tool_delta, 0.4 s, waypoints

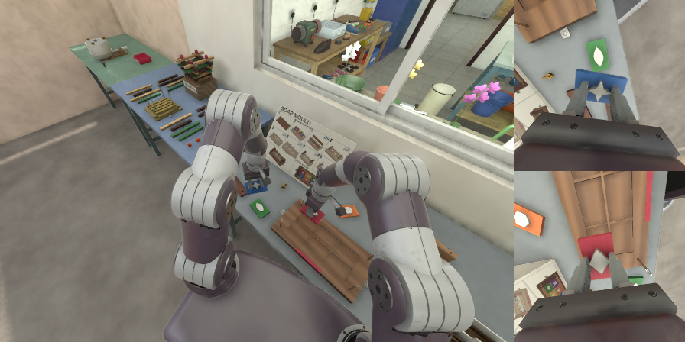R 223 712 364, 0 100 0, -71 0 -70, 35. L -4 684 470, 0 100 -1, -97 0 -24, 41. Base. Camera 835, 0 78 62, 100 0 0

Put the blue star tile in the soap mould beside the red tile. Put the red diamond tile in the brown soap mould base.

R500500525500500501490 L505501530500500500490 B500500500
